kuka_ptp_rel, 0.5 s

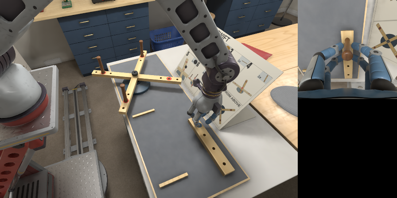R joints 20 54 90 0 37 -20, 737 -209 83, 0 0 -100, 100 1 0, 18, tips 19 -16 146, 18 18 146, -18 18 146, -18 -16 146. Torso joints 591. Base. Camera 448 -479 608, 20 63 -75, 94 -35 -4

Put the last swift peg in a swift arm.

PTP_REL {A1 -0.09, A2 -2.00, A3 0.36, A4 -0.01, A5 1.64, A6 0.10}
GRIP(0.0)
SET_thumb({thumb_x 0.0, thumb_y 2.9, thumb_z 0.1})
SET_index({index_x 0.0, index_y -1.6, index_z 0.2})
SET_middle({middle_x 0.0, middle_y -4.5, middle_z 0.0})
SET_ring({ring_x 0.0, ring_y 4.3, ring_z 0.0})
